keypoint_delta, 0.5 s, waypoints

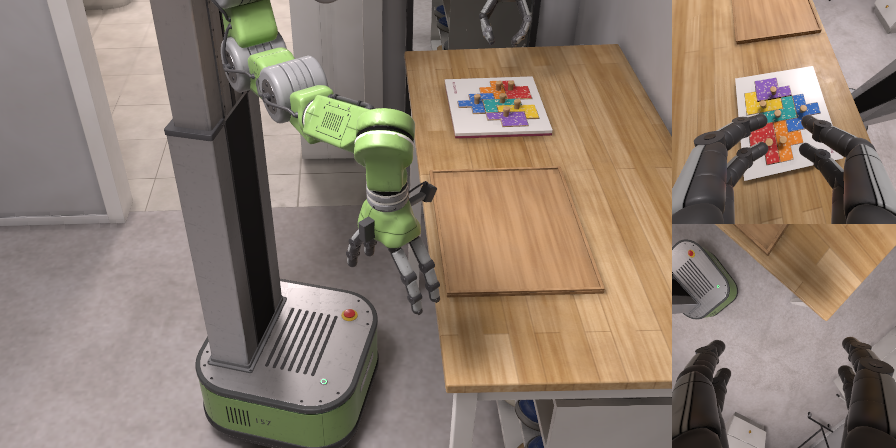R 51 855 919, 4 100 -1, 64 -3 -77, 126, tips 18 -74 147, 18 74 147, -18 74 147, -18 -74 147. L 357 868 1742, -13 81 -57, -97 0 23, 37, tips 18 27 147, 18 -27 147, -18 -27 147, -18 27 147. Base. Camera 1923, -3 63 78, 100 4 0

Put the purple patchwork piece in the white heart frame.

R500500500 L460495577533502483536502512t500500500i500500500m500500500r500501500 B500500500
